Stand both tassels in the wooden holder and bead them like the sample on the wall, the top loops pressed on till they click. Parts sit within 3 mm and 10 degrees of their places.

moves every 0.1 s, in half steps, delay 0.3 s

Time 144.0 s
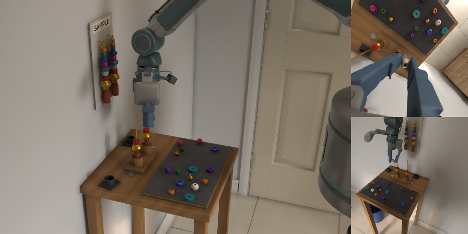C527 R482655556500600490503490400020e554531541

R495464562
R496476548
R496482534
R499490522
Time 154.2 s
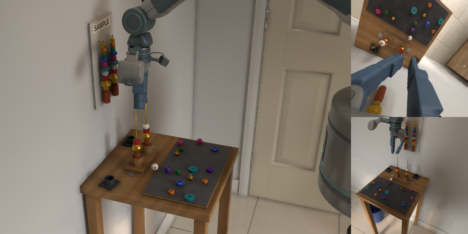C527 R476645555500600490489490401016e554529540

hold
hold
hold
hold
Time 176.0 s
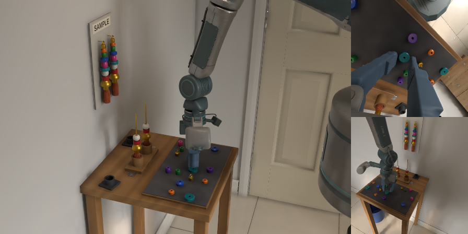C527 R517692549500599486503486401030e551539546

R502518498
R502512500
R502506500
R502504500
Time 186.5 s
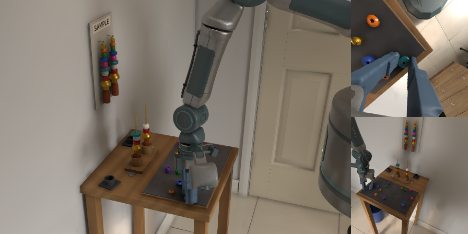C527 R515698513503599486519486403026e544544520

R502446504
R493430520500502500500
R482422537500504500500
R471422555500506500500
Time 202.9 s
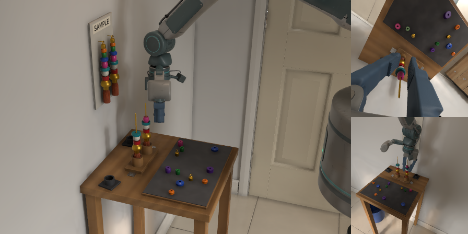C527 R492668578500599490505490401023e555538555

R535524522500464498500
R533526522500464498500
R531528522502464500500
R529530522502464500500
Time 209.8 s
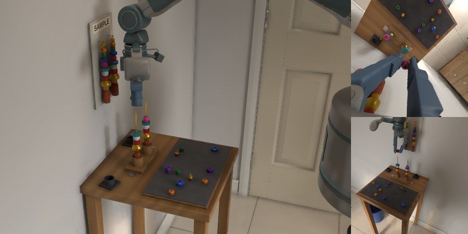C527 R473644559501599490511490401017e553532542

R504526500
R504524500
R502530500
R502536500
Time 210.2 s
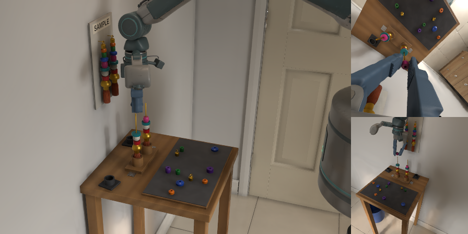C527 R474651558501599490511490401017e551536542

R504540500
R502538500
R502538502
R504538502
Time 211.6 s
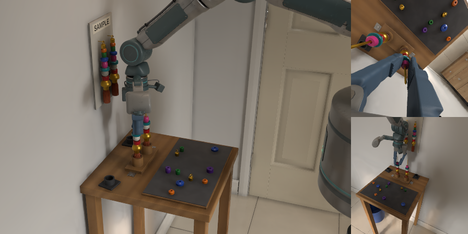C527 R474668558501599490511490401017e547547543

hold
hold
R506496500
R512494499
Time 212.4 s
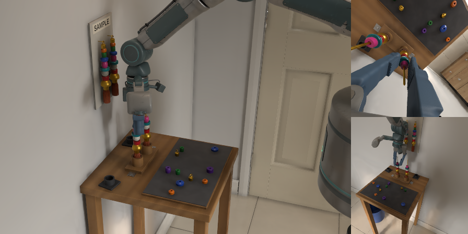C527 R476668558501599490511490401023e548544543

R591508527
R596516535498502500500
R596522537498504498500
R594524539498504498500
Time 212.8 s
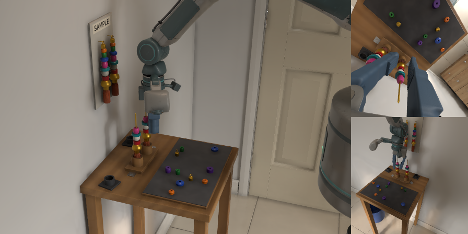C527 R491668561501599490511490401027e553534546

R594528539498504498500
R592530539498504500500
R592536539500504500500
R588540541500504500500
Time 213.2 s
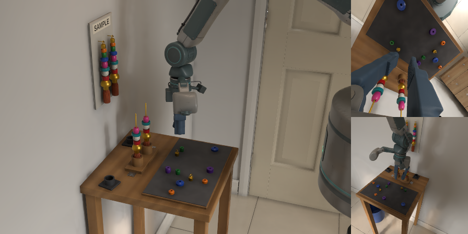C527 R511674569501599488508488401027e559530554

R578542536498504498500
R565542529498504498500
R547536518
R529530512500504500500
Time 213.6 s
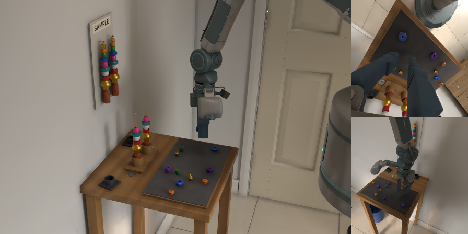C527 R527682576500599487506487401027e562531562

R516522507
R508516502
R504508498
R502502498
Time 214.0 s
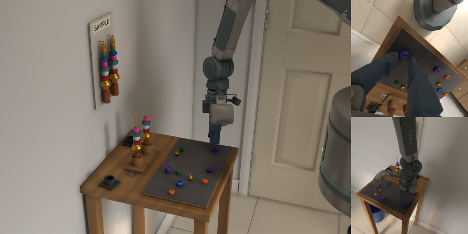C527 R536690580500599486503486401027e564537570

hold
hold
hold
hold
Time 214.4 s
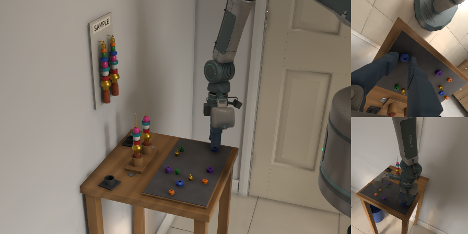C527 R537691580500599486503486401027e564538570

hold
R500498498
hold
R500498498
R500498498
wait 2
R502508496
R502516494
R502522494
R502522494
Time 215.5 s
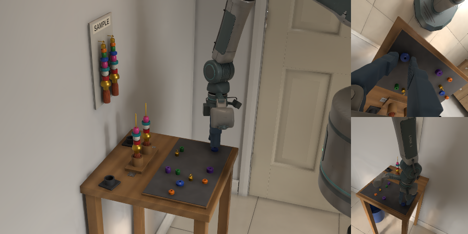C527 R536692580500599486503486401027e563538570

R502520496500500500500
R502514498
R500506500
R500502500
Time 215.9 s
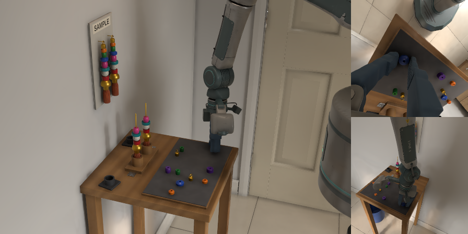C527 R537697579500599486502486401027e562543570

hold
hold
hold
R500502500500500500491
hold
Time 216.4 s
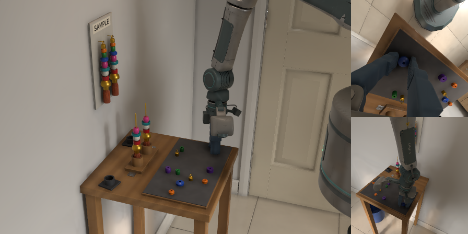C527 R537698579500599486502486401027e562544571

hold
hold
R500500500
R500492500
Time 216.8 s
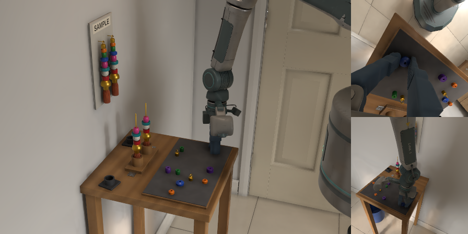C527 R536698579501599486502486401022e561544571

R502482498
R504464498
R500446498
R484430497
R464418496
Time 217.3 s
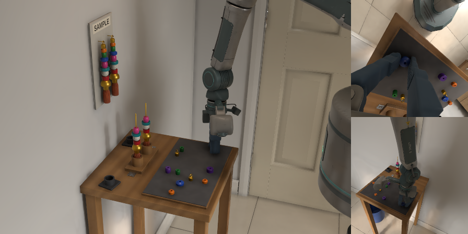C527 R536696579501599486502486401022e563540570

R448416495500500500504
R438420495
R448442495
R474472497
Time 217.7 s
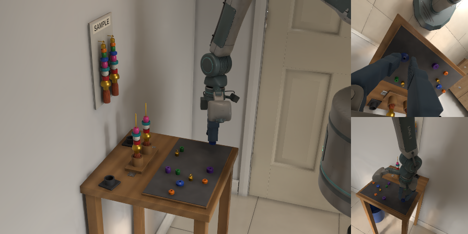C527 R531681579500599486502486401018e565529565

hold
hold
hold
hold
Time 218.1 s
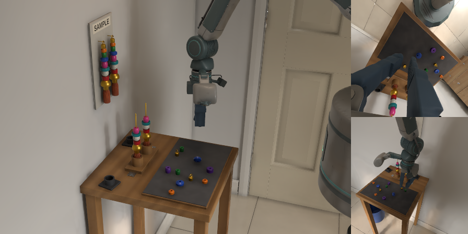C527 R522671579501599486502486401017e565526561

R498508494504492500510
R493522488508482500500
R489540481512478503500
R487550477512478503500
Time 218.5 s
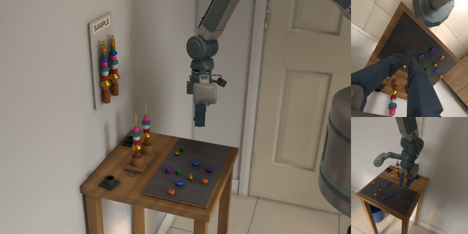C527 R523671578500599486502486401017e565526561

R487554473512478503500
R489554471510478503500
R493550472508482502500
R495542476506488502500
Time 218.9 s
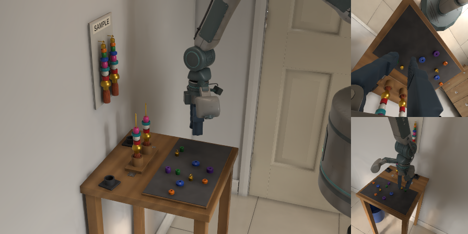C527 R520679575501600493517493402027e560531558

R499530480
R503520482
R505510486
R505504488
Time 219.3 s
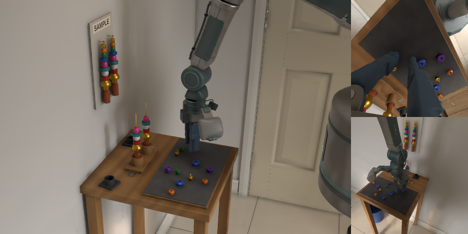C527 R518691569500600500530500405027e553540553

R505500490
R507498490
R507496490
R505496490
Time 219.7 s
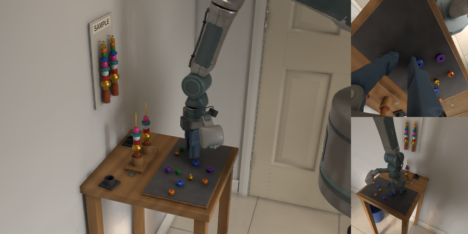C527 R518694566500600500530500405027e552541552

R507492490494500498500
R507488486486500495500
R507488482482500495500
R507490478482498495500
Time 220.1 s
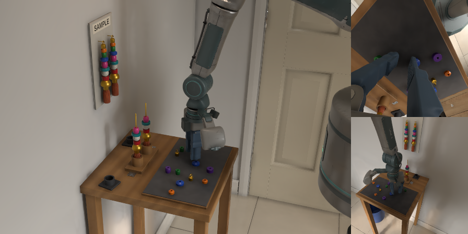C527 R519694564500600499530499405027e552540551

R507492480488500497500
R505494486
R504494492
R504496496
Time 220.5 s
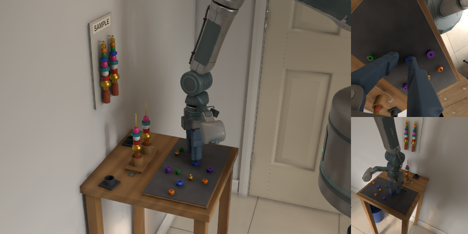C527 R520692560504599488530487406027e553540553

hold
hold
hold
hold
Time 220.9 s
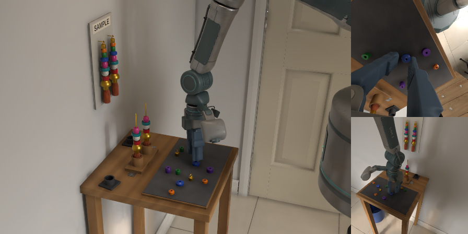C527 R521691559504599487530486406027e553540553

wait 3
R504498496
R505502490
R503508490
R502514494
R502518498
R502522498
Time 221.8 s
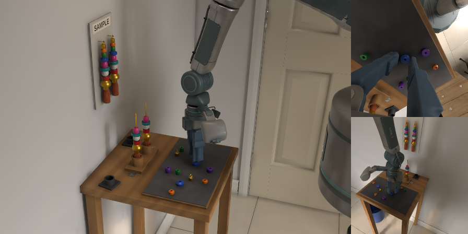C527 R521692558504599487530486406027e553540552

R502520498
R502514500
hold
R502502500
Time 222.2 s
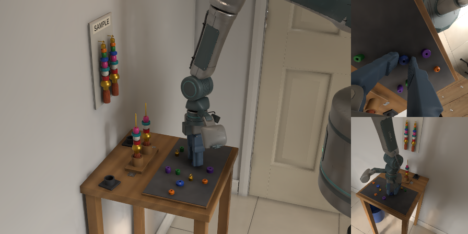C527 R521697557504599487530486406027e551544552

R502500500500500500491
hold
hold
hold
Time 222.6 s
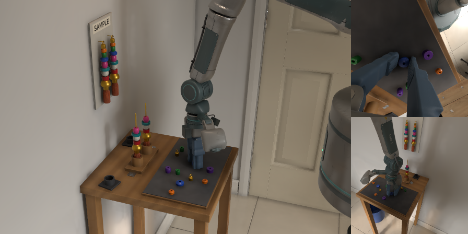C527 R521698557504599487530486406027e551545552

hold
hold
R502500500500498500494
hold
hold
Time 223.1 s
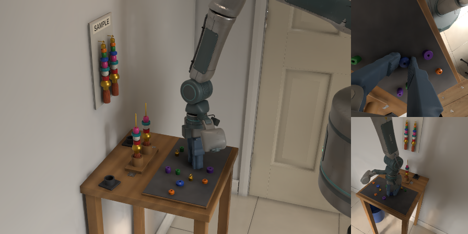C527 R521698557504599487530486406023e551545552

R502492500
R502480500
R504462500
R502448500500502500500
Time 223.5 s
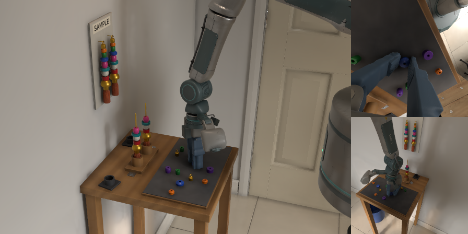C527 R521698557505599487530486406023e551545552

R490428505500506500500
R473414513500508500500
R459408520500510500500
R449412523500510500500
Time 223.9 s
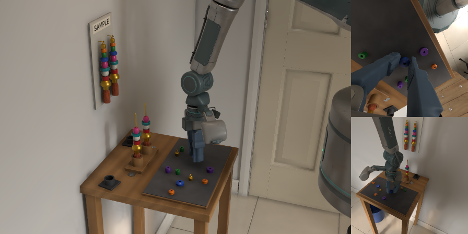C527 R521690557504599487529486405023e553539552

R443414527500510500500
R438418529500512500500
R434420529500512500500
R432424531500510500500
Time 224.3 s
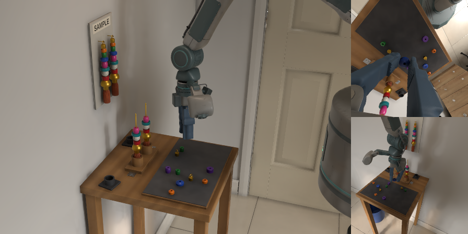C527 R509669563503599487521486403023e559527550

R430426532500510500500
R430432532500510502500
R436444529500510502500
R447458523500512502500
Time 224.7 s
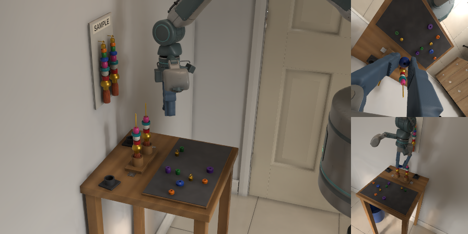C527 R494653569502599486513486402023e559526550

R461472518500512500500
R471482513500510500500
R482492509
R490494505500502502500
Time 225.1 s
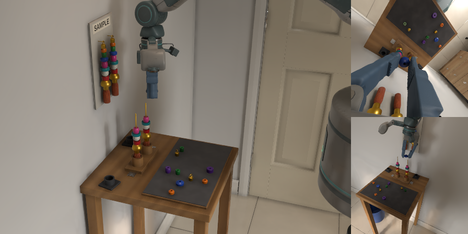C527 R483644575501599486506486401023e558529551

R498496504
R500498502
hold
hold
